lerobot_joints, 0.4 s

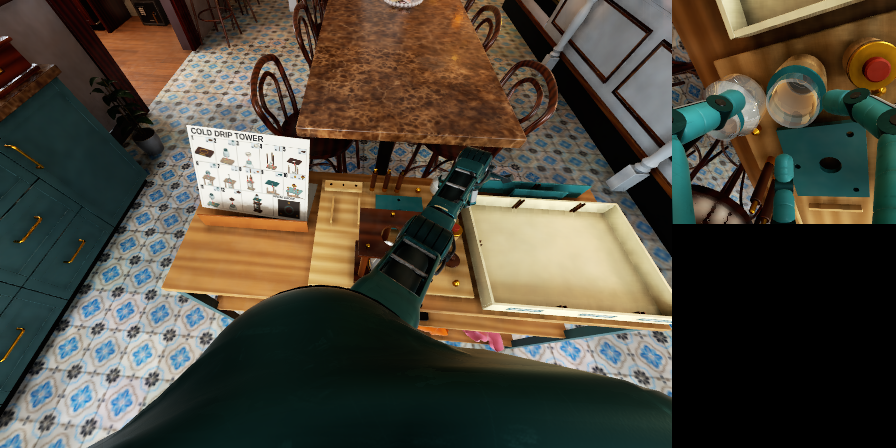R joints 48 53 45 -10 -47 -162, 524 -504 157, 16 -13 -98, -47 86 -19, 72, tips 0 -44 152, 38 22 152, -38 22 153. Torso joints 693. Base. Head -11 59. Camera 97 -13 793, 51 -10 -85, -19 -98 0
{"j1.pos": 47.8, "j2.pos": 52.6, "j3.pos": 45.3, "j4.pos": -9.8, "j5.pos": -47.3, "j6.pos": -162.0, "grip.pos": 49, "thumb_x.pos": 0.0, "thumb_y.pos": -44.4, "thumb_z.pos": 152.4, "index_x.pos": 38.0, "index_y.pos": 21.9, "index_z.pos": 152.3, "middle_x.pos": -38.4, "middle_y.pos": 22.2, "middle_z.pos": 152.6, "t1.pos": 692.8, "forward.pos": 0.0, "left.pos": 0.0, "turn_left.pos": 0.0, "pan.pos": -10.9, "tilt.pos": 58.6}

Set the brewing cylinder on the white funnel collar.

{"j1.pos": 47.8, "j2.pos": 52.6, "j3.pos": 46.6, "j4.pos": -9.6, "j5.pos": -48.6, "j6.pos": -162.3, "grip.pos": 49, "thumb_x.pos": 0.0, "thumb_y.pos": -44.4, "thumb_z.pos": 152.6, "index_x.pos": 38.4, "index_y.pos": 21.8, "index_z.pos": 152.3, "middle_x.pos": -38.9, "middle_y.pos": 22.1, "middle_z.pos": 152.6, "t1.pos": 680.7, "forward.pos": 0.1, "left.pos": 0.0, "turn_left.pos": 0.0, "pan.pos": -10.9, "tilt.pos": 58.6}
